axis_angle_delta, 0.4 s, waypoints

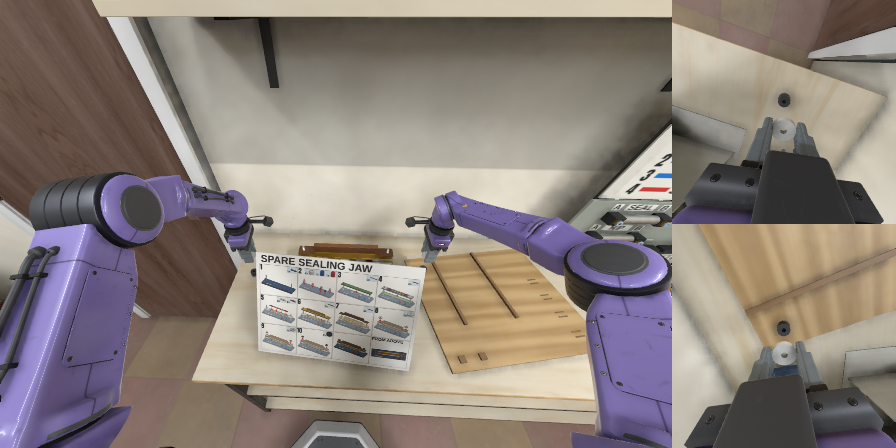R 628 -285 106, 1 0 -100, -100 2 -1, 34. L 593 316 113, 0 0 -100, 99 13 0, 32. Base. Camera 131 4 708, 72 3 -69, 5 -100 0

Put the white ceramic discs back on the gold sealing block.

right position: 1.2 7.8 2.8; rotation: -0.10 0.99 -0.03 0.3; gripper: 2.4
left position: 3.2 -10.2 2.0; rotation: 0.08 0.99 -0.14 0.4; gripper: 2.4
